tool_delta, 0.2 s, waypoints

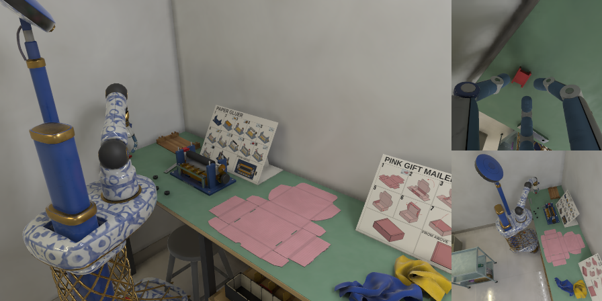R -579 872 1899, 1 100 0, 83 -1 -56, 37, tips 0 -37 147, 18 10 147, -18 10 146. Base. Camera 915, -2 43 90, 100 6 0

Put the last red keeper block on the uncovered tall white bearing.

R500501500501500500501t500500500i500500500m499500501 B500500500
